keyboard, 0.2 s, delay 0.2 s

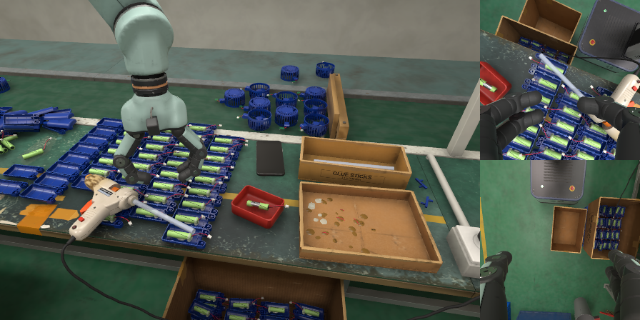R -26 271 -26, 0 100 0, 17 0 98, 152, tips 0 -92 177, 15 90 178, -15 90 178. L -154 415 484, 1 99 -15, -96 -3 -26, 51, tips 0 37 161, 15 -36 162, -15 -36 162. Camera 528, -1 61 79, 100 1 0

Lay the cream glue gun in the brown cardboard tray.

L> a33 f2 s3 k2 e8 l2 x1
